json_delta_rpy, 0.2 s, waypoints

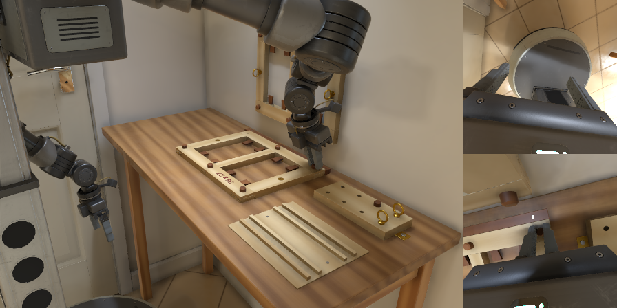R 561 -314 835, 35 -4 -94, -12 -99 0, 14. L 139 172 540, 11 -15 -98, 0 -99 15, 110. Base. Camera -198 -891 1270, 58 71 -41, 77 -63 0

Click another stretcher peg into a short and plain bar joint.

{"right": {"position": {"x": -0.4, "y": -0.4, "z": -0.9}, "rotation": {"roll": 0.3, "pitch": 0.4, "yaw": 0.0}, "grip": 0.30}, "left": {"position": {"x": 0.5, "y": -0.2, "z": 0.1}, "rotation": {"roll": 0.0, "pitch": 0.1, "yaw": 0.0}}, "base": {"forward": -0.1, "left": 0.0, "turn_left": 0.0}}
